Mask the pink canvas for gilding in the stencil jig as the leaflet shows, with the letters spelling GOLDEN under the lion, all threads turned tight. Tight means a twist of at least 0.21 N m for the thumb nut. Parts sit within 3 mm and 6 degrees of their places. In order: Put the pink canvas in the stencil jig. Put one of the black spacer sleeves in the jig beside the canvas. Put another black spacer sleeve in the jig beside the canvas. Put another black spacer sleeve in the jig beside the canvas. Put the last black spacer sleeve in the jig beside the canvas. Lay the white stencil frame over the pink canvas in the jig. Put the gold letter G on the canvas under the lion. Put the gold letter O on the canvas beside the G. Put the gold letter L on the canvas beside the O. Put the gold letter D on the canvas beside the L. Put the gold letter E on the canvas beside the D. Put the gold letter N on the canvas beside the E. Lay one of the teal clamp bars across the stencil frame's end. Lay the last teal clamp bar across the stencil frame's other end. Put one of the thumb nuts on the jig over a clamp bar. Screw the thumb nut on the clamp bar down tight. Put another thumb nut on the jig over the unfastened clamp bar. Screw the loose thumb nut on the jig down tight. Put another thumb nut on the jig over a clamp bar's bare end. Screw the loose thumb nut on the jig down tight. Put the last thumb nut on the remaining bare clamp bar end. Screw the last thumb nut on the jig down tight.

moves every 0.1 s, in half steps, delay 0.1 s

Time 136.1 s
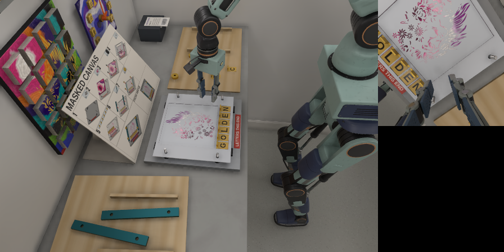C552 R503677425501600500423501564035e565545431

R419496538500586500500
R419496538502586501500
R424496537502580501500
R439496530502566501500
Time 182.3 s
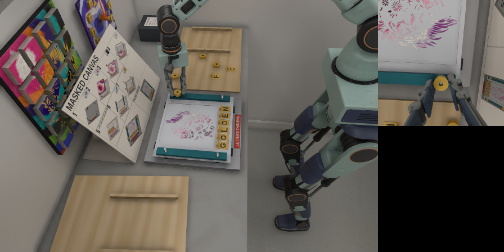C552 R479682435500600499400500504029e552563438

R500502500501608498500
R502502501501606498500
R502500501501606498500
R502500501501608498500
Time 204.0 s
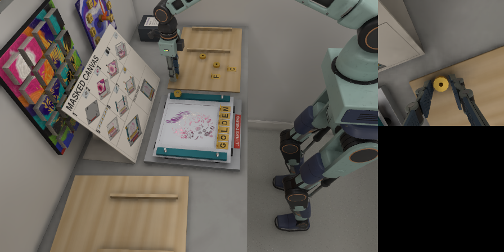C552 R475693471501600500525500597029e545579442

hold
hold
R500496500
R500474500
R499450497500498500500
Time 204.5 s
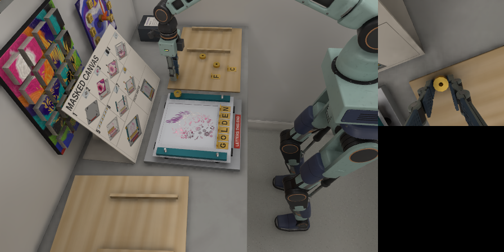C552 R475693471501600500525500597029e545578442

R500430481500492500500
R498426458500482500500
R497448430500466500500
R495476407498454499500
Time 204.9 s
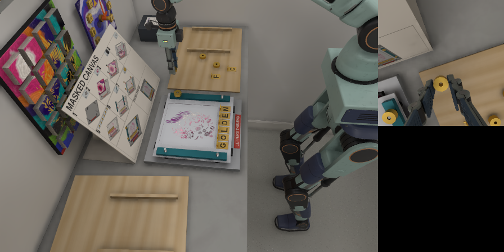C552 R474679465500600500515500599029e549568438

R494494397499450497500
R494500397500450500500
R496500395500450500500
R496500398498452499500
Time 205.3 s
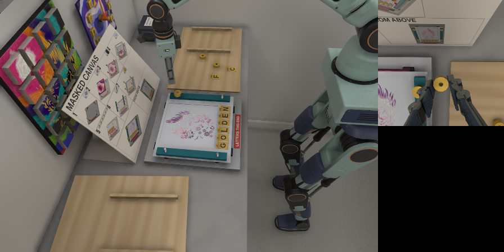C552 R473677443501600500478500597029e549565429

R494500397498450499500
R496502395497450501500
R496500395499450502500
R496500395500450500500
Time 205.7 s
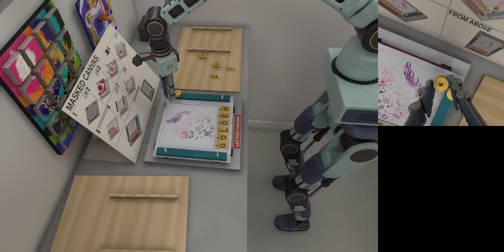C552 R472677421501600500443501582029e548564421

R494500397500450500500
R494500397497450501500
R496500395497450501500
R496500398500452500500
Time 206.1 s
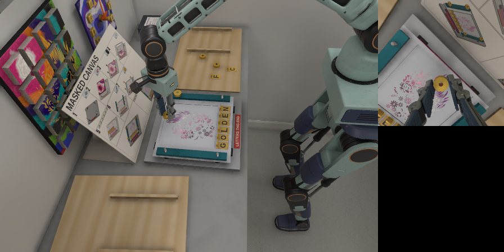C552 R471677398501600500417501555029e547567413

R496500398500452500500
R496500402499454502500
R496506424499464502500
R497508448500474500500
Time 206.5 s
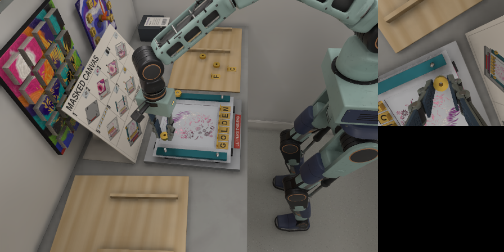C552 R470677376501600500403501523029e544572404

R500506474
R500502493497496501500
hold
hold
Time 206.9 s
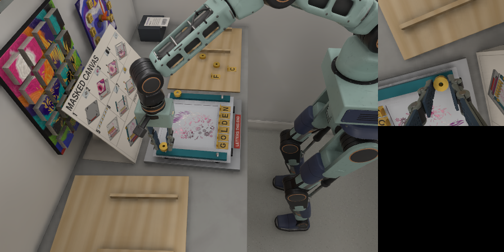C552 R470679372501600499401501514029e544574403

hold
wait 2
R499502502
R499506502503500499500
R501508503
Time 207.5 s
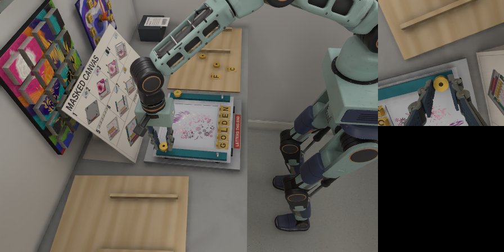C552 R469679372501600499401501515029e544574403

R502508501
R500508500
R500510500
R500500500
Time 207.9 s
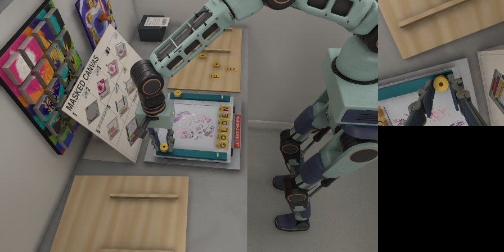C552 R470680372501600500401501515029e543575402

hold
hold
hold
hold
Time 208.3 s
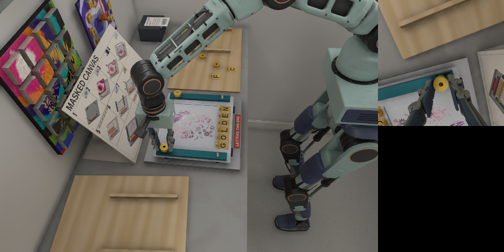C552 R470680372501600500401501514029e543575403

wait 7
R500502500499500502500
R500504500
R500506500
R500508500
